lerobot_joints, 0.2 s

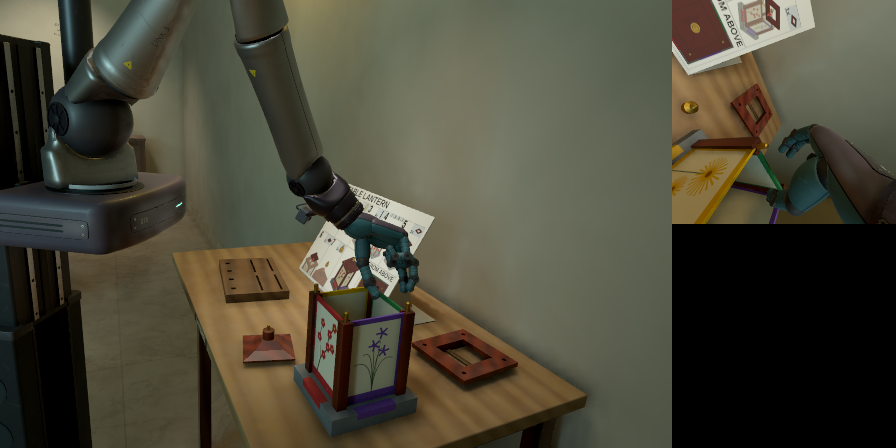R joints 22 49 37 121 31 -40 -90, 547 55 998, 34 -42 -84, 79 61 2, 53, tips 15 13 124, 24 81 125, 6 81 125, -10 41 64, -22 40 58. Torso joints 833. Base. Camera 507 -671 1294, -8 96 -26, 99 10 7
{"j1.pos": 22.0, "j2.pos": 49.0, "j3.pos": 37.3, "j4.pos": 120.7, "j5.pos": 30.7, "j6.pos": -39.6, "j7.pos": -90.4, "grip.pos": 55, "thumb_x.pos": 14.5, "thumb_y.pos": 13.1, "thumb_z.pos": 124.4, "index_x.pos": 24.0, "index_y.pos": 80.7, "index_z.pos": 125.4, "middle_x.pos": 6.1, "middle_y.pos": 80.9, "middle_z.pos": 125.5, "ring_x.pos": -9.8, "ring_y.pos": 40.7, "ring_z.pos": 63.7, "little_x.pos": -21.7, "little_y.pos": 39.5, "little_z.pos": 57.6, "t1.pos": 832.5, "forward.pos": 0.0, "left.pos": 0.0, "turn_left.pos": 0.0}

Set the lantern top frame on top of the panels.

{"j1.pos": 15.9, "j2.pos": 49.1, "j3.pos": 35.5, "j4.pos": 110.2, "j5.pos": 42.9, "j6.pos": -31.2, "j7.pos": -97.2, "grip.pos": 59, "thumb_x.pos": 14.6, "thumb_y.pos": 10.4, "thumb_z.pos": 124.3, "index_x.pos": 24.0, "index_y.pos": 82.5, "index_z.pos": 125.3, "middle_x.pos": 6.1, "middle_y.pos": 82.8, "middle_z.pos": 125.6, "ring_x.pos": -9.9, "ring_y.pos": 40.7, "ring_z.pos": 64.8, "little_x.pos": -21.7, "little_y.pos": 39.5, "little_z.pos": 59.6, "t1.pos": 831.3, "forward.pos": -0.3, "left.pos": 0.1, "turn_left.pos": 0.0}
